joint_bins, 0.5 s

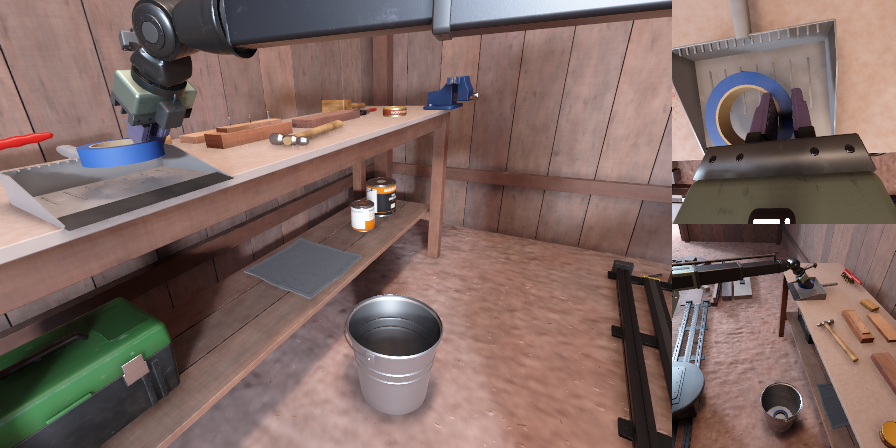R joints -15 206 206 -12 -49 -163, 956 220 860, 67 2 -74, 4 -100 1, 20. Torso joints 525. Camera 382 506 923, 54 -74 -39, -82 -57 -6

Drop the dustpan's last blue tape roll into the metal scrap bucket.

131 82 82 129 128 127 3 128
